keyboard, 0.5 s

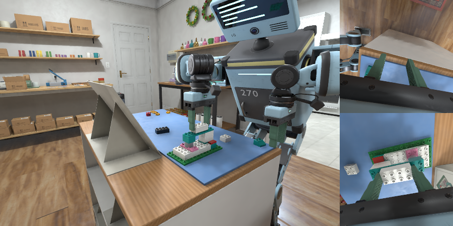R 102 194 586, 0 100 0, -80 0 -60, 62. L 346 235 522, 2 100 1, -81 2 -59, 46. Base. Camera 304, -1 24 97, 100 2 0

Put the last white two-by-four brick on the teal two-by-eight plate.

R> f14 x10
